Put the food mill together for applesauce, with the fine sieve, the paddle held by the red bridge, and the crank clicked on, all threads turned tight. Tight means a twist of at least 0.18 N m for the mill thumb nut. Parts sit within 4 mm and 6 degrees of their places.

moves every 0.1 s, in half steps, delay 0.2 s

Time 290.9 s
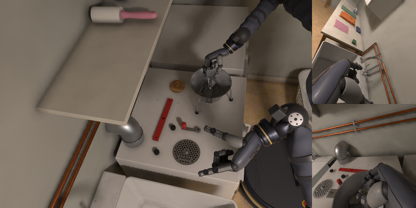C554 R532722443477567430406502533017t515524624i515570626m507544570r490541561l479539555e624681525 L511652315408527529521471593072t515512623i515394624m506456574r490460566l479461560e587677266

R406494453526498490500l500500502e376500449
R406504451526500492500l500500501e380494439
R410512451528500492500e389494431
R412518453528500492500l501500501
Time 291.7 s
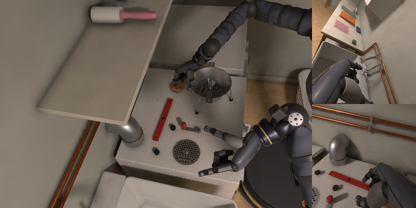C554 R497723426488591460405502532023t515521624i516574626m507543574r490540566l479540559e582679502 L511652315408527529521471593072t515512623i515394624m506456574r490460566l479461560e586678266

R426558459528500494500e441508390
R434566464528500494500e451508388
R448572472524500494500
R458574478522500494500
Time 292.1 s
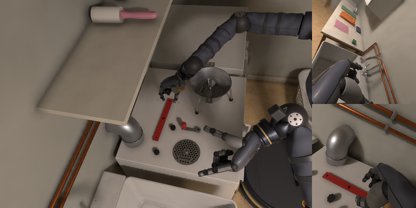C554 R481734418494598479405501532023t515521624i516574626m507543574r490540566l479539560e567680479 L511652315408527529521471593072t515512623i515394624m506456574r490460566l479461560e587677266

R472568486520500496500
R484560492516502498500
R494548498512502498500
R498534498510500498500
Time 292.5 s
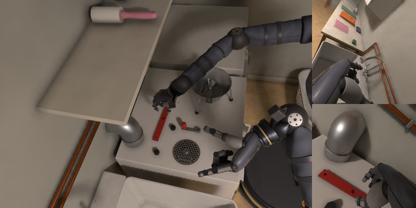C554 R473749414499600494405501532023t515521624i516574626m507543574r490540566l479539560e562685458 L511653315408527529521471593072t515512623i515394624m506456574r490460566l479461560e587677266

R498520500
hold
hold
hold
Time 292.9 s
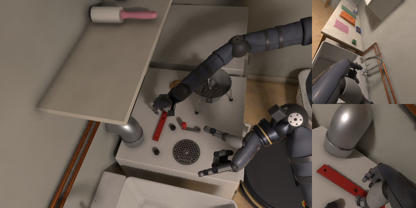C554 R472755413500600500405500532023t515521624i516574626m507543574r490540566l479539560e561689450 L511652315408527529521471593072t515512623i515394624m506456574r490460566l479461560e587677266

hold
R500514500
R500528500
R500532500
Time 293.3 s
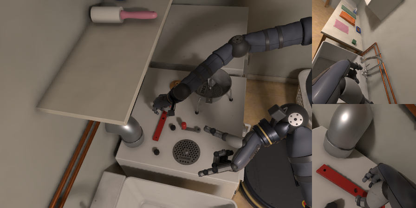C554 R472755413500600500405500532023t515521624i516574626m507543574r490540566l479539560e561689450 L511652315408527529521471593072t515512623i515394624m506456574r490460566l479461560e587677266

R500528500t500503500i500495499
R500526498t500504500
R502522500t500504500i500495500
R500512500t500504500
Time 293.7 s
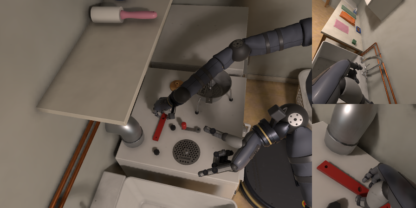C554 R472762413500600500405500532020t515522624i516571625m507543574r490540566l479539560e562692447 L511652315408527529521471593072t515512623i515394624m506456574r490460566l479461560e587677266

Rt500503500i500497500
Rt500503500i500496500
Rt500504500
Rt500501500i500499500
Rt500504499i500495499m500500499r500500499l500500499
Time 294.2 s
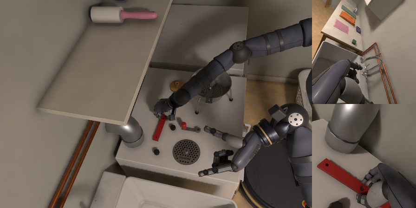C554 R472764413500600500405500532014t515527624i515567626m507543574r490540566l479539560e563694446 L511652315408527529521471593072t515512623i515394624m506456574r490460566l479461560e587677266

Rt501508498i501491498m500500497r500500497l501500497
Rt500511497i501489497
R502498500m500500497r500500497l501501497
R502492500t500511498i501488497m500500497r500500497l501500497
R500474502t501511498m500500497r500500497
R498456502m500500497r500500497l500500498e494470518
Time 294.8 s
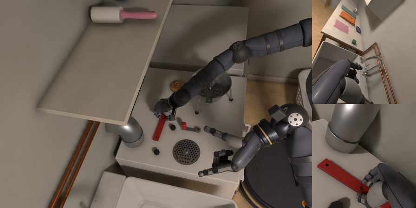C554 R472764413500600500405500532012t515528624i515566625m507543571r490540563l479539556e563694446 L511652315408527529521471593072t515512623i515394624m506456574r490460566l479461560e587678266

R500446500
R502448500m500500497r500500497l500500498
R500456500
R500468500m500500497r500501498l500501498
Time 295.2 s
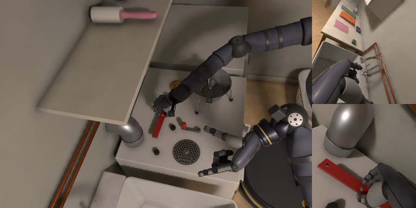C554 R472755413500600500405500532012t515528624i515566625m507544568r491540560l479539554e561689450 L511652315408527529521471593072t515512623i515394624m506456574r490460566l479461560e587678266

R500484500
R500494500t501511497m500501498
Rr499501499l500501499
hold
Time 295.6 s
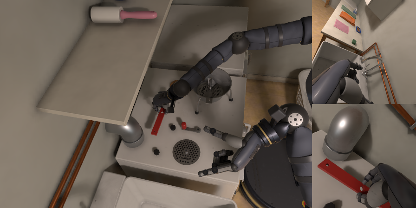C554 R472749414500600500405500532012t515528624i515566625m507544564r491540557l479540552e561686452 L511652315408527529521471593072t515512623i515394624m506456574r490460566l479461560e587678266

R500496500
R502480502m500501499r500502499l500501500
R506460502500498500500
R514438508500496500500
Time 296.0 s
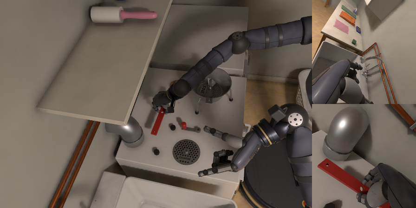C554 R472749413500600500405500532012t515528624i515566625m507545563r490541557l478541551e561685452 L511652315408527529521471593072t515512623i515394624m506456574r490460566l479461560e587678266

R526426510e504458550
R540422518500496500500e508450564
R554428524500494498500
R568438531498494498500
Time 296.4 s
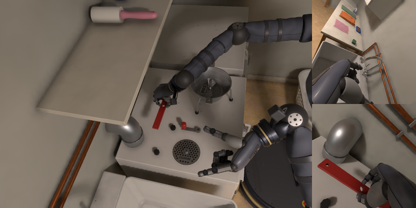C554 R476735415500600500405500530013t515528624i515566625m507546563r490543556l478542551e561679459 L511652315408527529521471593072t515512623i515394624m506456574r490460566l479461560e587677266

R576446533498494498500
R580458537500494498500
R584464537500494498500e539476578
R588474539500494496500e541478572
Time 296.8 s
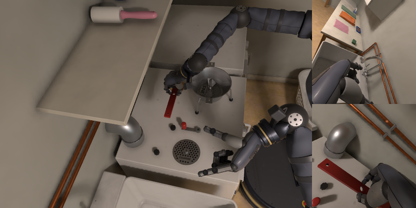C554 R491722422500600499403500526013t515528624i515566625m507546563r490543556l478542551e566671477 L511652315408527529521471593072t515512623i515394624m506456574r490460566l479461560e587677266

R588480539
R588490539500496498500
R586492539500494498500
R582498537500494496500
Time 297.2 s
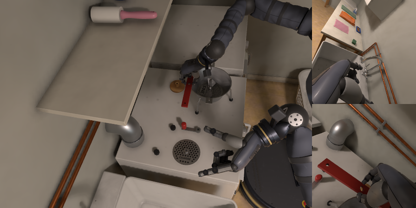C554 R509717430501600500402501522013t515528624i515566625m507546563r490543556l478542551e574667493 L511652315408527529521471593072t515512623i515394624m506456574r490460566l479461560e587678266

R576502533
R564508526500496498500e544502542
R550510522e538502534
R534514516e526502522
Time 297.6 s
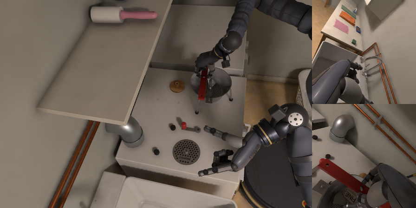C554 R526717438502600500402502519013t515528624i515566625m507546563r490543556l478542551e585668505 L511652315408527529521471593072t515512623i515394624m506456574r490460566l479461560e587677266

R524516510500498498500
R512510504
hold
hold
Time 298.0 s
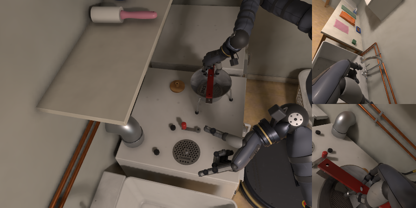C554 R533720441502600499401502517013t515528624i515566625m507546563r490543556l478542551e591668510 L511652315408527529521471593072t515512623i515394624m506456574r490460566l479461560e587677266

hold
R498502500498500498500
R498506500498500494500
R498510500498500492500
R496510500498500492500
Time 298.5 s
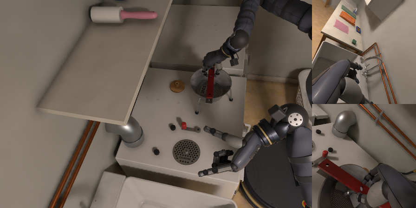C554 R533720441503600499401503517013t515528624i515566625m507546563r490543556l478542551e592669511 L511652315408527529521471593072t515512623i515394624m506456574r490460566l479461560e587677266

R496510500498500492500
R498510500498500494500
R500512502498500494500
R500510502500500494500
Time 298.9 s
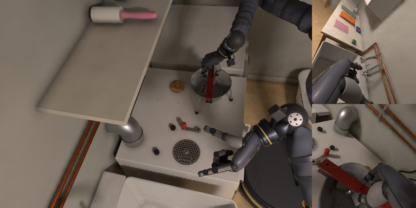C554 R533722441509600498402509517013t515528624i515566625m507546563r490543556l478542551e591669510 L511652315408527529521471593072t515512623i515394624m506456574r490460566l479461560e587677266

R498510502500500496500
R498510500
R500510500500500502500
R504510498502500508500t500511497
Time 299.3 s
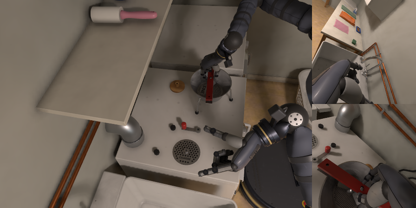C554 R533725441513599497402513516013t515528624i515566625m507546563r490543556l478542551e590670510 L511652315408527529521471593072t515512623i515394624m506456574r490460566l479461560e587677266

R506510500504500514500
R504508500504500516500
R504506500502500514500
R502508498
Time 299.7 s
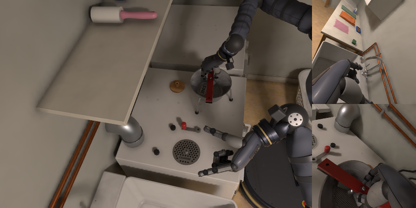C554 R533727441508600498402508517013t515528624i515566625m507546563r490543556l478542551e591672510 L511652315408527529521471593072t515512623i515394624m506456574r490460566l479461560e587677266

R500508500
R500504500
hold
hold
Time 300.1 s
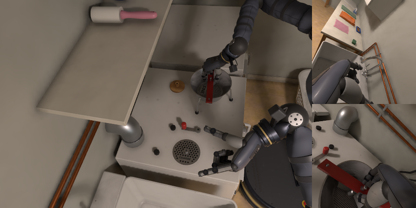C554 R533729441501600499401502517013t515528624i515566625m507546563r490543556l478542551e592673511 L511652315408527529521471593072t515512623i515394624m506456574r490460566l479461560e587677266

Rt500506499i501494499 L492514508494506498500t500492502i500508502
R500500500500502500500t500499500i500499500 L482532518486514494500t500488501i500511501
Rt500498500i500501500 L474552526480522490500t500489501i500512501
R500500500500500500500t500497500i500503500 L466566532476526488500t500489500i500512500
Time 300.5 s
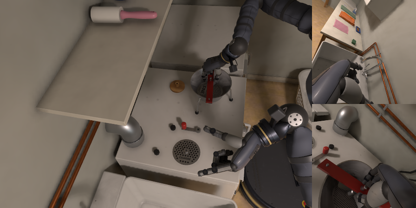C554 R533729441501600499401502517013t515528624i515566625m507546563r490543556l478542551e592673511 L510653316409528530523473593070t515511623i515396624m506456574r490460566l479461560e587678266

R500498500t500497500i500504500 L462576538472530486500t500489500i500513500
R500494500t500493500i500508500m500499503r500499502l500499501 L460578542470534486500t500488500i500512500
R500476500m500499506r500497503l500500503 L458580544468534486500t500489500i500512500e494514506
R498460496500498500500t500498500i500502500r500498506l500499503 L458580544468532486500t500490500i500505500e488514510
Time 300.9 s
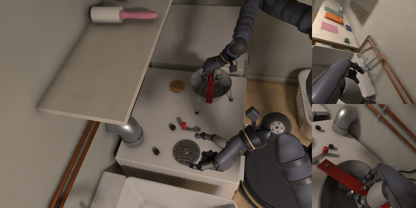C554 R533729441501600499402501517018t514524624i515569626m507546563r490543556l478542551e592673511 L503668323419542540538486591046t515495625i516414626m506456574r490460566l479461560e587682266

R482454484500488500500m499500506r500499504l501498506 L458578544468532486500t500491500i500505500e480514518
R462458470500478500500t501501500m499500505 L458580544470534486500t500500499i500503500l500500499e478516522
R442474452500468500500m500499505r500500502l500500503 L456582544470534486500t500497499i500509499m500500498r500500498l500500498e474514526
R426492437500462500500r500500502l500500502e454492460 L456582544468532486500t500501500i500501500m500500501r500500499l500499500
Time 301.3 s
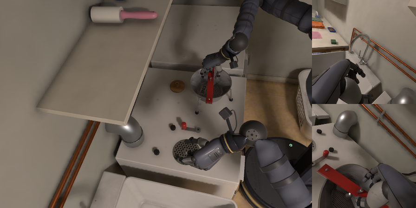C554 R532722439501600499401501514024t514520624i515574626m507544569r490540561l478540555e591670510 L495686333435561546559502581028t515483625i516424625m506456574r490460566l479461560e584685269

R421506431500458502500m500500502r500500502 L456582544468532486500t500495500i500504500m500501500l500499500
R421514431500458502500r500500502 L458580544470534486500t500498500i500497500m500500501r500500501l500500501
R422524433498458502500r500500502 L460582546470534484500
R422528435498458502500r500500502 L458580546468532486500i499498500
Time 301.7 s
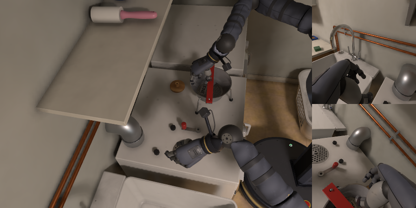C554 R517719427501600500401501487023t515520624i515574626m507543574r490540564l478539559e581668501 L486704342455577544578511562024t515481624i516428625m506457574r490460565l479461559e578688276

R424538437498458502500 L458580546468532486500
R428546437500460502500 L458582546468532486500
R434560442500460502500 L458582546468534486500
R440568448498458502500 L460582546470532486500e459502576
